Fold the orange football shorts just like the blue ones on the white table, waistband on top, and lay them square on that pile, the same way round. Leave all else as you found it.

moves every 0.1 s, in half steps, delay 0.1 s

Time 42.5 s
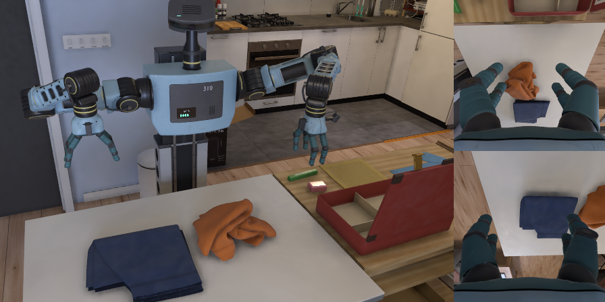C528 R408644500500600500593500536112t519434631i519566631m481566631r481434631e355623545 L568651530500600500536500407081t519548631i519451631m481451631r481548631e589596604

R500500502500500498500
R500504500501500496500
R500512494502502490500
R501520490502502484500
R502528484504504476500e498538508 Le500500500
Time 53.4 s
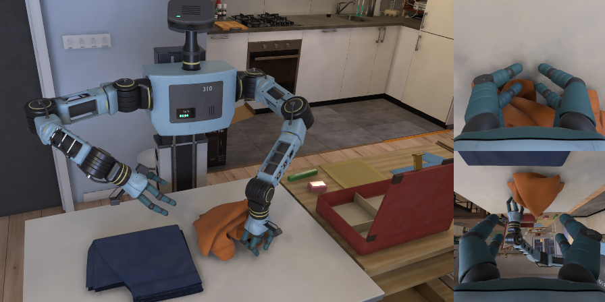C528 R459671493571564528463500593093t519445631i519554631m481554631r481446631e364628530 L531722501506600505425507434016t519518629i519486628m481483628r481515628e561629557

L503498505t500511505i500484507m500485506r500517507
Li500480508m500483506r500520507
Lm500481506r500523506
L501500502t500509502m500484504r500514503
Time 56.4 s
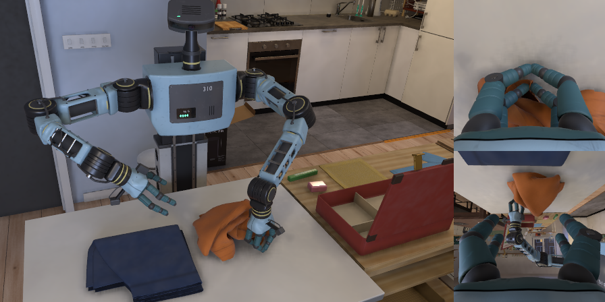C528 R459671493571564528463500593093t519445631i519554631m481554631r481446631e364628531 L534723503507600506425509434000t519508629i519497628m481493628r481509629e562628558

L503504505t500484491i500523484m500526484r500473483
Li500524484m500527484r500472483
Lt500484491i500523484m500526484
Lt500485492i500523485r500473484
hold
Li500522485m500525485
Li500522486
hold
hold
hold
Lr500474485
Lt500486493m500524486
hold
hold
hold
Li500521486
Li500521486
Li500520487m500523487r500475486
Lt500486493
hold
hold
hold
Li500520488
Lt500487493
hold
Lm500522487r500476486
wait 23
Lt500485492i500522485m500525485r500473484
Lt500479487i500530476m500533476r500465475
Lt500478486i500531475m500534474r500464473
Li500531475
Lt500478486
hold
hold
hold
hold
hold
hold
hold
hold
hold
hold
hold
hold
hold
hold
hold
Lm500534474
hold
hold
hold
hold
hold
hold
hold
hold
hold
hold
hold
hold
hold
hold
hold
hold
hold
hold
Li500531474
hold
hold
hold
hold
hold
hold
hold
hold
hold
hold
hold
hold
hold
Lm500534474
hold
hold
hold
hold
hold
L503504503
L508498502498496501500
L514490502497490503500
L520482501495486505500
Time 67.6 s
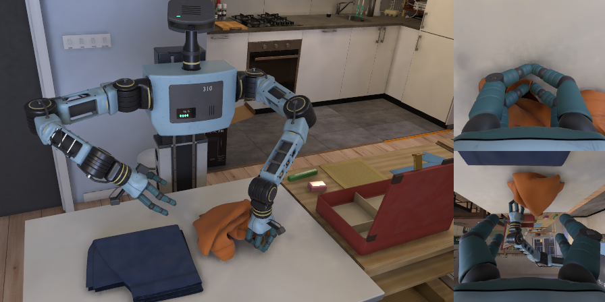C528 R459671493571564528463500593093t519445631i519554631m481554631r481446631e364628531 L535722503506600505426508434000t519507628i519498628m481493628r481509629e563628558

L523476500495484505500
L520472501495484505500t500501503i500498504m500494503r500504502
L520470501495484505500
L520468503495484505500t500500502i500499503
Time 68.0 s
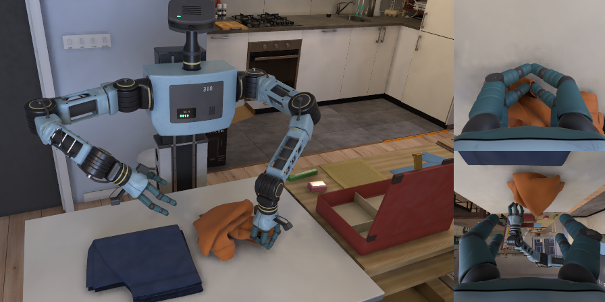C528 R459671493571564528463500593093t519445631i519554631m481554631r481446631e364628531 L538719503503600503431504427000t519508630i519496629m481492629r481509630e567626560

L519466505493484504500t500495500i500504501r500503501
L519462507493484504500t500494500i500505500
L518462509491482502500
L518458511490480499500t500493499
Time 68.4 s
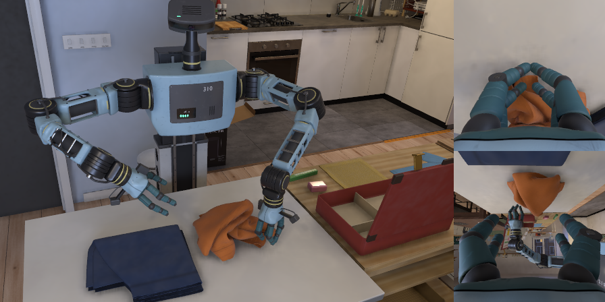C528 R459671493571564528463500593093t519445631i519554631m481554631r481446631e364628531 L541713503501600499438500421000t519508632i519495633m481488631r481512631e571623564

L518458511490480499500t500487494i500516491m500515494r500485494
L516454510490480499500t500493496i500508494m500509497r500492497
L516452510490480499500t500495497i500506496m500506499r500495499
L516450510490480499500t500496497i500506496m500501500
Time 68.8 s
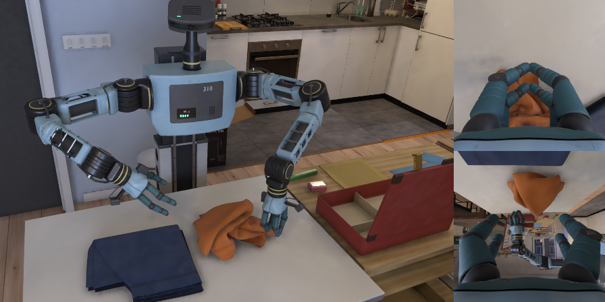C528 R459671493571564528463500593093t519445631i519554631m481554631r481446631e364628531 L543706504501600493448495415000t519506632i519494632m481494629r481507629e575618568

L516448510490480499500i500506497
L516444510490480499500t500496498m500502499
L515442512490480499500t500497498e515464529
L515440512490480499500
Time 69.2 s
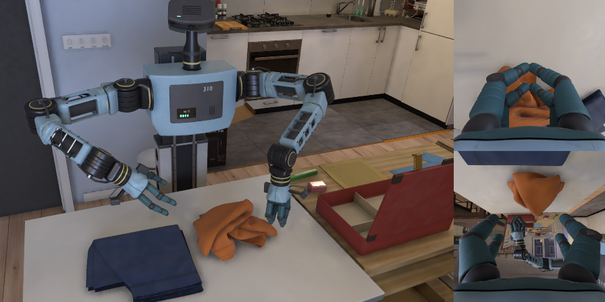C528 R459671493571564528463500593093t519445631i519554631m481554631r481446631e364628531 L546698506503599488457490410000t519506631i519494632m481493630r481507630e579613573

L515438512490478499500i500505497
L513436514490478499500
L515434514490480499500
L515430514490480499500
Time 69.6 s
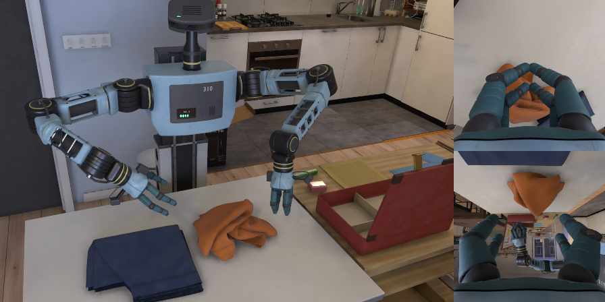C528 R459671493571564528463500593093t519445631i519554631m481554631r481446631e364628531 L548688507505598482468485406000t519506631i519494631m481493630r481507630e581607578

L513428514492480500500t500497499
L512426516492480498500
L512430518492480498500i500504498
L509448513494486499500
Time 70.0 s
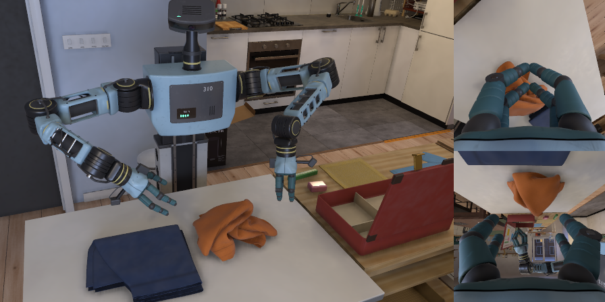C528 R459671493571564528463500593093t519445631i519554631m481554631r481446631e364628531 L550676509508597478479480404000t519506631i519494631m481493630r481507630e584603584

Lt500498498
L501488504498496500500
Lt500498499
hold
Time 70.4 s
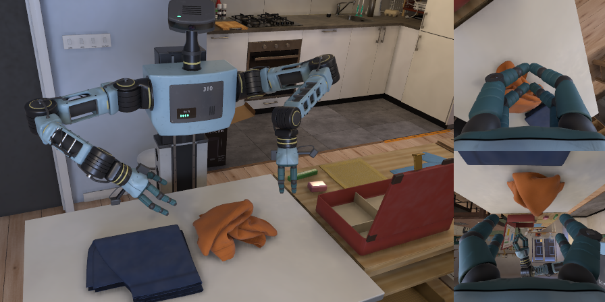C528 R459671493571564528463500593093t519445631i519554631m481554631r481446631e364628531 L551671510510597476484478404000t519507630i519494631m481493630r481507630e584600587

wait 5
L500500502
hold
hold
R530508497496500509500t500502500i500496501m500496501r500504501 L508496508501496511500t500499499i500502498m500501499
R560518493493500521500t500508501i500486502m500486502r500514502 L514494516501494519500t500504499i500497499m500498500r500502500
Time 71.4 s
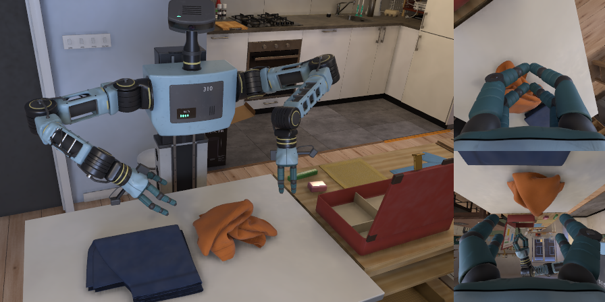C528 R459671493571564528463500593093t519445631i519554631m481554631r481446631e364628531 L551672510510597476484478404000t519507631i519494631m481493630r481507630e584600587

R584524488489500528500t500504500i500493501m500493501r500507501 L522490520501490527500t500511500i500489500m500492501r500507501
R592526489488500532500t500514501i500478500m500478500r500522500 L525490523503490530500t500511501i500489501
R592528489486500531500t500502499i500498499m500498499r500502499 L525490525505488530500t500512501i500486501m500489501r500510501
R587530489485502533500t500511499i500485498m500485498r500515498e591488435 L523488524505490530500r500508500e521518540
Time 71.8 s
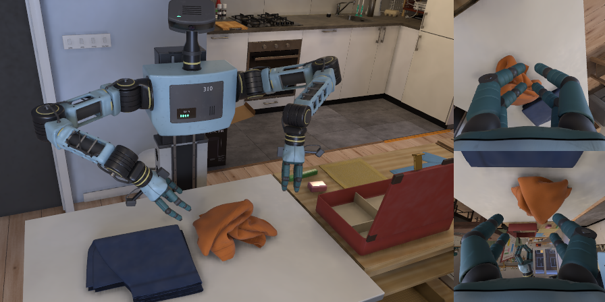C528 R471675491561575525463500593069t519455632i519540633m481540633r481460633e373628522 L554670513497597477492477403015t519517631i519485631m481487631r481513631e588603593

R583530490485502533500t500497499i500509499m500509499r500491499e598484441 L521488524503490530500t500507500i500491500m500491500r500509500e519518540
R579530491485502533500t500499500i500506499m500506499r500494499e603482446 L521488524502488532500t500505500m500493500r500507500e517518539
R577530491486502531500e605484453 L521490524502488532500t500506500i500494500m500492500r500508500
R572530492486500531500t500501500i500502500m500502500r500498500 L521490524504488532500t500505500i500495500m500493500r500507500
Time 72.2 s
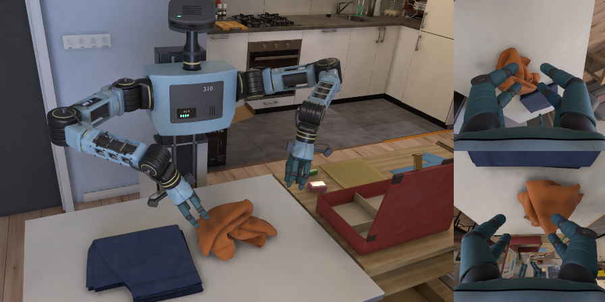C528 R484680489546587519463500593071t519456631i519542631m481542631r481458631e388626512 L557669517482596478502478402033t519525631i519475631m481478631r481522631e591606600

R568532493486500531500 L521490522505490530500t500506500i500493500m500492500r500508500
R561532495485500533500t500504500i500497500m500497500r500503500 L521488522505490530500t500505500m500494500r500506500
R557532496485502533500t500506500i500489500m500489500r500511500 L521490524503490530500t500506500i500493500m500492500r500508500
R550532496486502531500t500504500i500496500m500496500r500504500 L521490524503488530500t500505500
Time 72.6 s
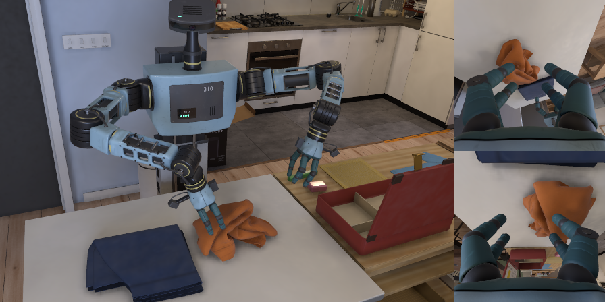C528 R495686487529595512463500593068t519458631i519542631m481542631r481458631e405624507 L560667520467592479511482402046t519531631i519469631m481470631r481530631e594610606

R546532499486502531500t500506499i500491499m500491499r500509499 L519490523503488530500t500507500i500493500m500492500r500508500
R537534499486500531500t500512499i500485498m500485498r500515498 L519488523503488530500t500505500
R531534502486500531500t500502500i500497500m500497500r500503500 L519490523505490530500t500507500i500492500m500492500r500508500
R524534502488500530500t500498500i500504500m500504500r500496500 L519490523505490530500
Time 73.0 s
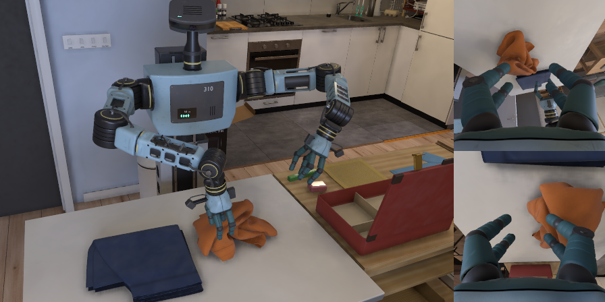C528 R502692487512599505464500593046t519468631i519530631m481530631r481470631e421624506 L564665524454586477521485403060t519538631i519463631m481462631r481538631e595614612

R517534504490500522500e567506511 L519490523502490532500t500508500i500492500m500492500r500508500
R511536505t500497500e543508509 L519490523502488532500t500505500
R507536506 L519490523503488530500t500508500i500492500m500492500r500508500
R505536505 L519490521505488530500t500505500
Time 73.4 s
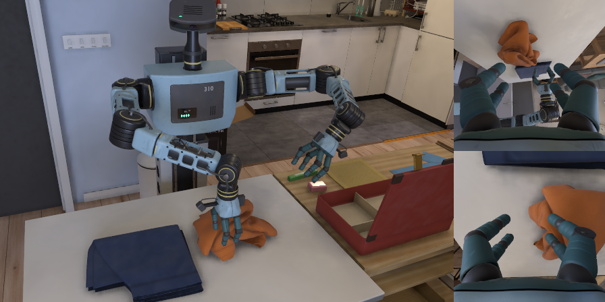C528 R505698487500600500464500593057t519463631i519536631m481536631r481464631e432624507 L567664527441577476528491404075t519546631i519455631m481455631r481545631e596617617

R505536503 L517490523505490530500t500508500i500492500m500492500r500509500
R505536503 L517490521503490530500i500494500m500494500r500506500
R505538505 L512492516
R505538505 L506496510501496511500
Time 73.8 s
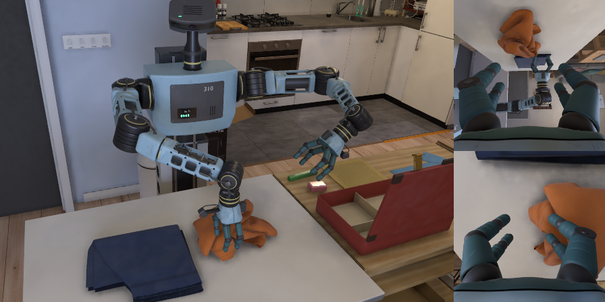C528 R507704488500600500464500593058t519463631i519537631m481537631r481463631e435627508 L570662530430567473535498406090t519554631i519447631m481447631r481553631e596619621

R503538505
R501538504
R501538504
R500540506 L498498501
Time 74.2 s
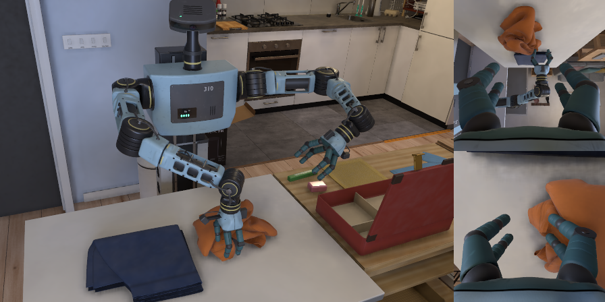C528 R507710488500600500464500593058t519463631i519537631m481537631r481463631e437631509 L570662531429565473536500407092t519554631i519446631m481446631r481554631e596620622

R499538506
R497538505
R497526503
hold
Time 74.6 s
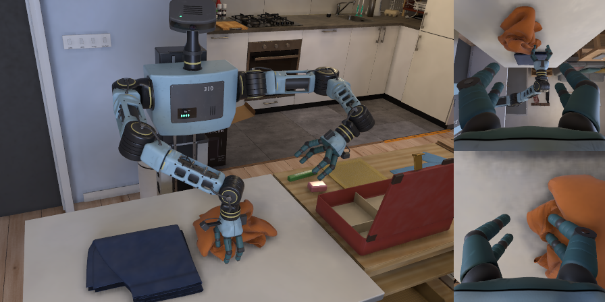C528 R508716489500600500464500593058t519463631i519537631m481537631r481463631e438635509 L570662531429565473536500407092t519554631i519446631m481446631r481554631e596620622

R498506501
hold
hold
hold
hold
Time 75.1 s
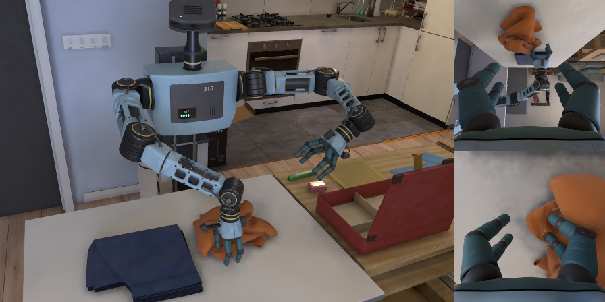C528 R508718489500600500464500593058t519463631i519537631m481537631r481463631e438636510 L570662531429565473536500407092t519554631i519446631m481446631r481554631e596620622

hold
R494500500m500500501 L494498500
Re504494499
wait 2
Ri500501501
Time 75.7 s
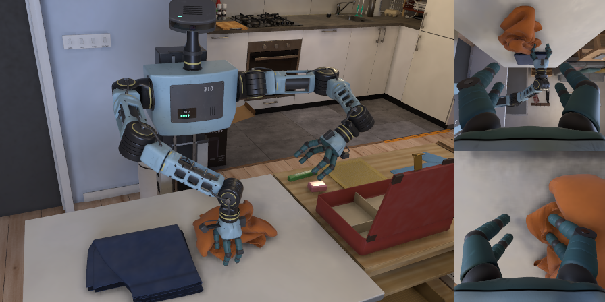C528 R507718489500600500464500593058t519463631i519537631m481537632r481463631e438635510 L570662531429565473536500407092t519554631i519446631m481446631r481554631e596620622

hold
hold
hold
Rm500500499
Ri500499500
hold
hold
Ri500499499
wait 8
Ri500501500m500500501
hold
R498500500502500500500
R498504500506500501500
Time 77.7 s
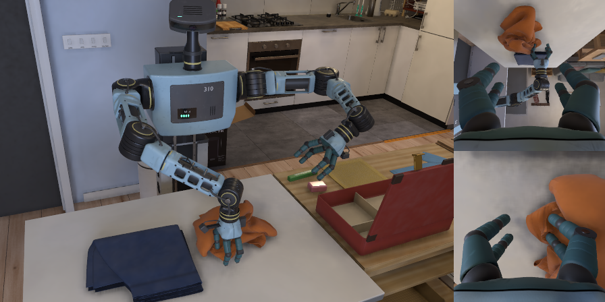C528 R507718489500600500464500593058t519463631i519537631m481537631r481463631e438635510 L570662531429565473536500407092t519554631i519446631m481446631r481554631e596620622

R498508500510500502500
R498510501511500505500i500500501
R498512501511500505500
R500512502511500505500
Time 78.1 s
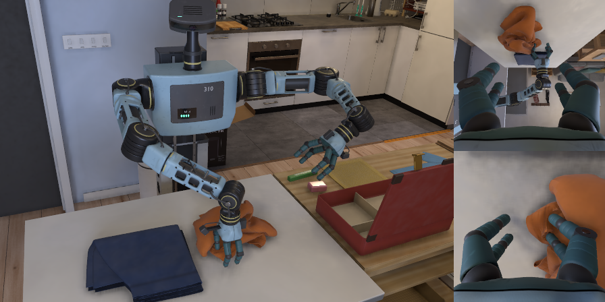C528 R507719489498600504464495593058t519463631i519538631m481537632r481463631e440636510 L570662531429565473536500407092t519554631i519446631m481446631r481554631e596620622

R498512500511500505500
R498514500514500503500m500500499
R498512500512500503500
R498508501
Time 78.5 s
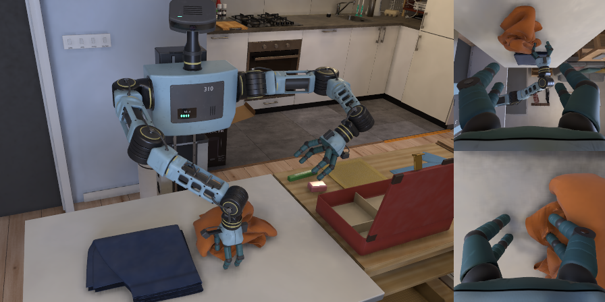C528 R507721489495599511464488592058t519463631i519538632m481538631r481463631e444639513 L570662531429565473536500407092t519554631i519446631m481446631r481554631e596620622

hold
Ri500499499m500499500
hold
Rm500498500
Rt500502501i500497500m500496501r500502501
Rt500505500i500492500m500492500r500508500
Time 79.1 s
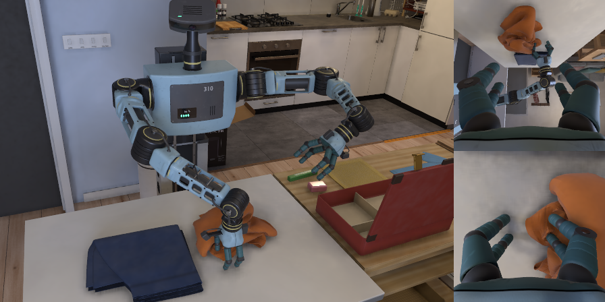C528 R507721488495599514464485592058t519463631i519537631m481538631r481463631e446640514 L570662531429565473536500407092t519554631i519446631m481446631r481554631e596620621

R497506505t500513498i500481497m500481497r500519497
R496508507500500500500t500522495i500468491m500468491r500532491
R494506509t500525493i500465487m500464487r500535487
R494502507498500500500t500495502i500509502m500508502r500490502
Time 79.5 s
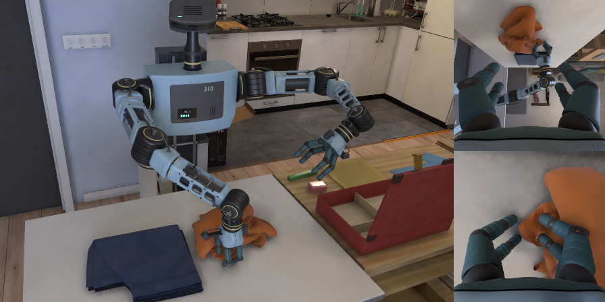C528 R507722489494599514464485592022t519479628i519517627m481518627r481484627e446641514 L570662531429565473536500407092t519554631i519446631m481446631r481554631e596620621

Rt500489504i500520506m500519506r500481506
R495500505496500499500t500483505i500530508m500526507r500474507
Rt500494502i500520504m500517504r500483504
R495504505i500514502m500511502r500485503
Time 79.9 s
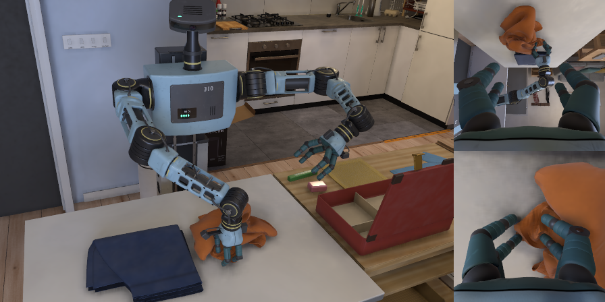C528 R507721490495599513464486592040t519473631i519528631m481529631r481478629e444640513 L570662531429565473536500407092t519554631i519446631m481446631r481554631e596620622

R497506505t500502501i500504502m500502501r500491503
R497506505498500500500t500504500i500496500m500495500r500496502
Rt500506500i500494499m500494499r500500501
R494506507498500500500i500493499m500493499r500500501
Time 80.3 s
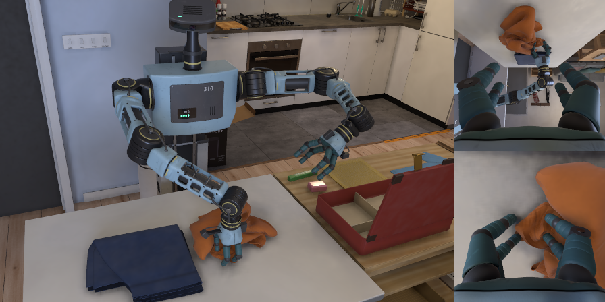C528 R507721490495599511464488592041t519474632i519531632m481531632r481477630e443639512 L570662531429565473536500407092t519554631i519446631m481446631r481554631e596620621

Rt500505500i500493500m500492499r500502501
R495506505498500500500i500494500
R495506505t500504500i500494500m500494500r500503501
R497506505498500500500i500494500m500494500
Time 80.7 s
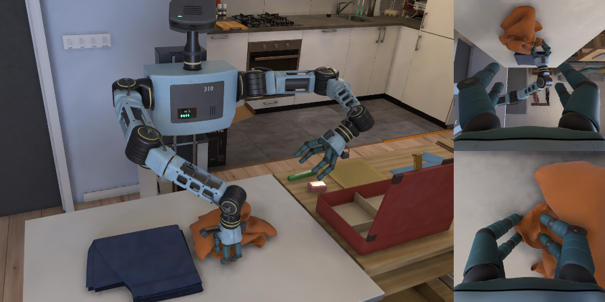C528 R507721491496599510464489593028t519479632i519523631m481525632r481480630e442639512 L570662531429565473536500407092t519554631i519446631m481446631r481554631e596620621

R497506505t500508498i500489497m500489497r500508498
R495506505498500500500t500518493i500475489m500474489r500523490
R495506505498500500500t500526487i500464479m500462479r500535480
Rt500524487i500466479m500465478r500534479
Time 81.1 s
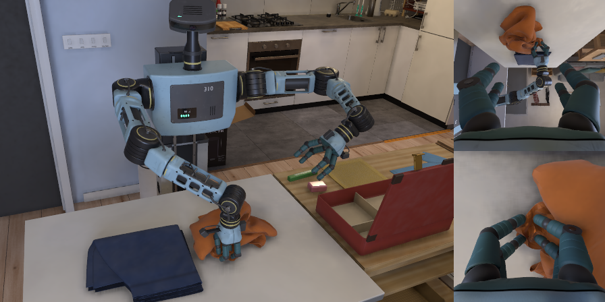C528 R506722491496599510464490593003t519491628i519510627m481511628r481491627e441639511 L570662531429565473536500407092t519554631i519446631m481446631r481554631e596620621

R497502503496500499500m500471481
Rt500521488i500470479m500469479r500530479
Ri500469479r500530479
R496502501498500500500
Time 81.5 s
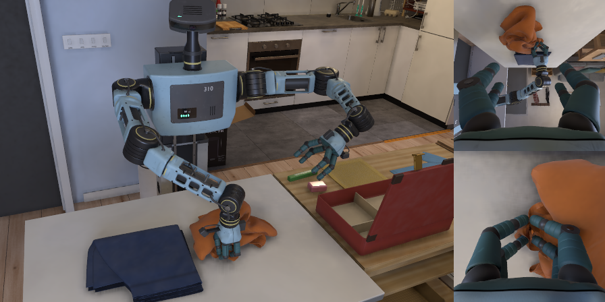C528 R506722492497600508464491593000t519492627i519508627m481509627r481492627e441639511 L570662531429565473536500407092t519554631i519446631m481446631r481554631e596620621

hold
R496502501496500499500m500469478r500531478
R498502501
hold
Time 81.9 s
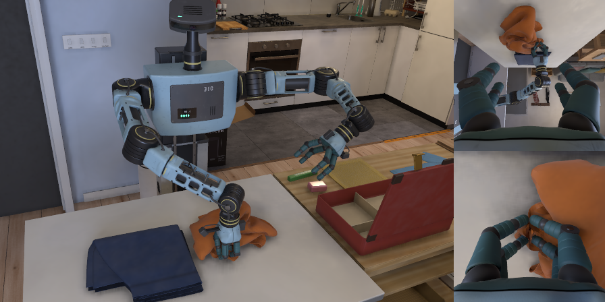C528 R506721492497600507464492593000t519492628i519508627m481509627r481492627e440638511 L570662531429565473536500407092t519554631i519446631m481446631r481554631e596620621

Rt500522487
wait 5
R498498501497500497500
R498492500495500497500
R500488500493500496500
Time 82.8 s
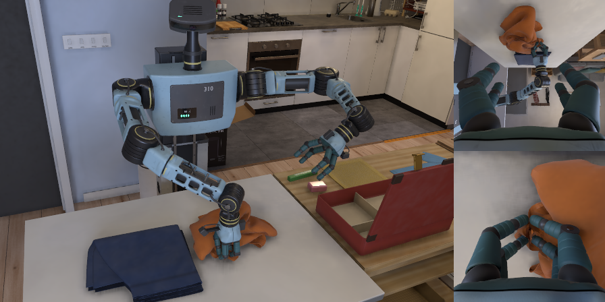C528 R506721492497600506464493593000t519492628i519508627m481509627r481492627e440638511 L570662531429565473536500407092t519554631i519446631m481446631r481554631e596620621

R500482500493500496500
R500478502493500496500m500468478
R500474502493500496500
R501472502493500496500
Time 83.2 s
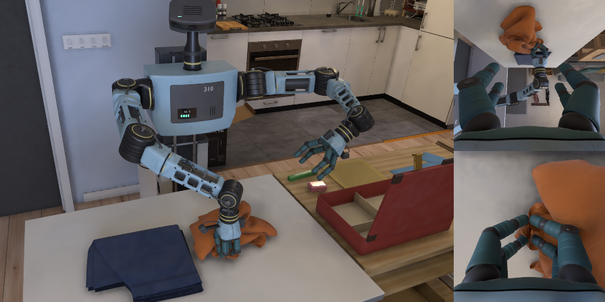C528 R506719491499600502464497593000t519492628i519508627m481509627r481493627e438636510 L570662531429565473536500407092t519554631i519446631m481446631r481554631e596620622

R501470502492500498500e495472497
R501466504492500498500e493472496
R500462506492500498500e491470496
R500458506493500496500
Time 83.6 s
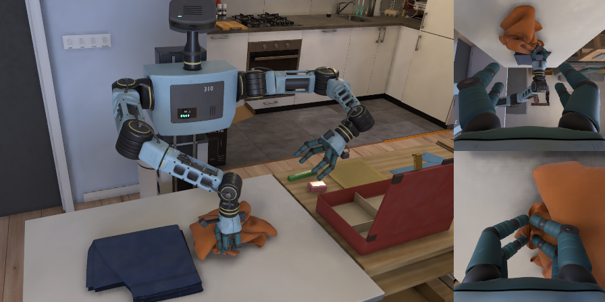C528 R507715491501600498464502593000t519492628i519508627m481509628r481492627e436632509 L570662531429565473536500407092t519554631i519446631m481446631r481554631e596620622

R502454507493500496500
R502450507493500496500
R504448509492500498500
R503446511492500498500
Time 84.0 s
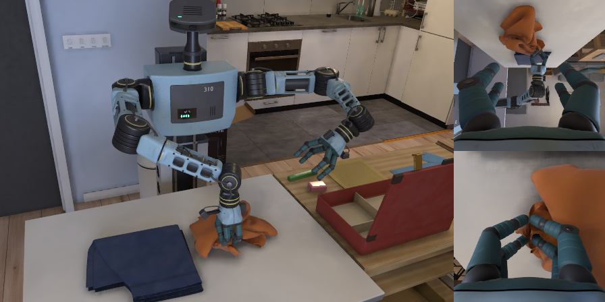C528 R508708492503600494464507593000t519492628i519508627m481509628r481492627e434628508 L570662531429565473536500407092t519554631i519446631m481446631r481554631e596620622

R503442513492500498500
R503438513493500496500
R503440513493500496500r500532477
R501456511
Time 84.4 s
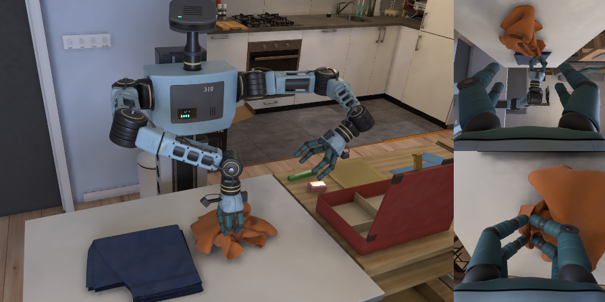C528 R509699494504599489464511593000t519492628i519508627m481509628r481492627e433623507 L570662531429565473536500407092t519554631i519446631m481446631r481554631e596620622

R500474506
hold
hold
hold
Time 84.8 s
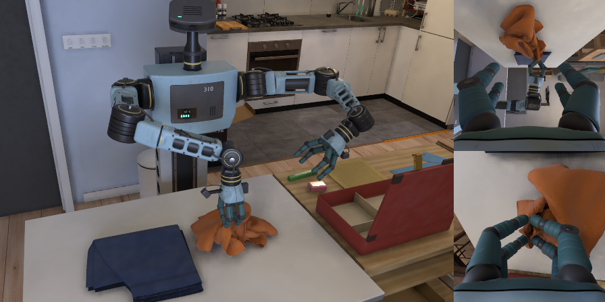C528 R509693495505599487464514592000t519492628i519508627m481509628r481492628e432620507 L570662531429565473536500407092t519554631i519446631m481446631r481554631e596620622

hold
hold
hold
hold
